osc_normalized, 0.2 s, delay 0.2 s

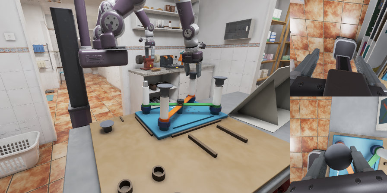R 466 -303 1057, 25 7 -97, 29 -96 1, 58. L 438 180 1137, 0 0 -100, 0 -100 0, 94. Base. Camera -108 -884 1192, 40 86 -32, 90 -43 -2

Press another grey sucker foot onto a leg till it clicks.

[0.000, 0.000, 0.000, -0.004, 0.002, -0.001, -0.58, 0.000, 0.000, 0.000, 0.000, 0.000, 0.000, -1.00, 0.000, 0.000, 0.000]
